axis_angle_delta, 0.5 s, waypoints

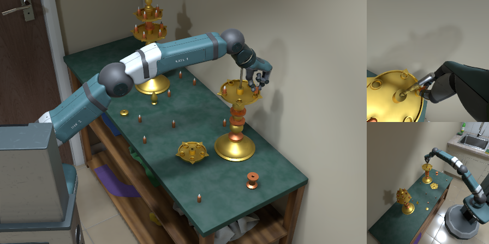R 311 -697 295, 0 0 -100, 32 -95 0, 1, tips 16 36 124, 16 58 125, 7 45 63. Base. Camera -988 -404 1253, 76 -3 -65, -4 -100 0

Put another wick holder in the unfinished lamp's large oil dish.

position: -0.1 0.1 -1.0; gripper: 0.0; thumb: 0.1 1.4 -0.5; index: 0.2 -1.4 -0.5; middle: 0.0 0.0 0.0
base: 0.0 0.0 0.0
